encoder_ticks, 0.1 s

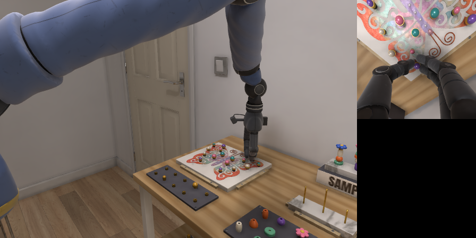R joints -55 130 24 87 -53 24 104, 783 -626 49, 0 0 -100, 95 30 0, 6, tips 0 -16 176, 15 8 177, -15 18 178. Torso joints 629. Camera -161 -796 512, 84 43 -32, 44 -89 -4
1425,3532,2318,3034,1446,2319,3235,6,0,-16,176,15,8,177,-15,18,178,629

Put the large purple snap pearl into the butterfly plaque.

1424,3530,2317,3035,1447,2317,3235,0,0,-13,175,15,8,177,-15,14,176,629
